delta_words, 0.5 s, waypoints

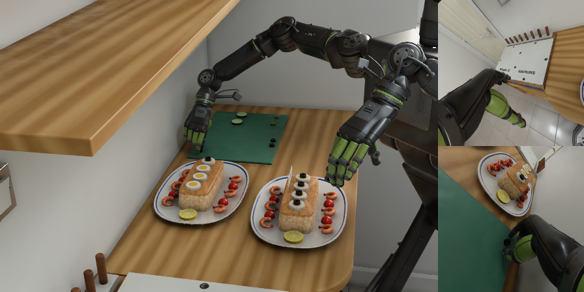R -95 835 1753, -16 99 4, -23 1 -97, 17, tips 15 24 124, 15 69 125, 7 44 74, -10 41 66, -22 39 60. L 241 541 1017, 0 100 0, 85 0 53, 96, tips 15 12 123, 21 -106 124, 4 -106 125, -13 -107 122, -28 -104 102. Base. Camera 858, -2 43 90, 100 4 0

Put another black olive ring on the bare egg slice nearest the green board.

R right 2 down 1 tipnear 1 close 6t500504500i500496500m500500500r500500500l500500500 L right 1 near 1 tipaway 0 B500500500
